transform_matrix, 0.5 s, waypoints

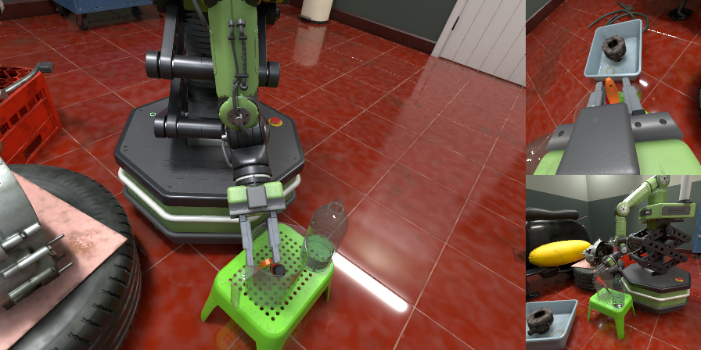R 484 95 341, 84 13 -53, 7 -99 -14, 33. Camera 776 16 798, -73 14 -67, 8 99 12
matrix: 0.541 0.071 0.838 0.484 -0.076 -0.988 0.133 0.095 0.838 -0.136 -0.529 0.341; gripper: 0.033

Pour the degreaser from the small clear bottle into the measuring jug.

matrix: 0.552 0.113 0.826 0.467 -0.036 -0.987 0.160 0.098 0.833 -0.118 -0.540 0.375; gripper: 0.041
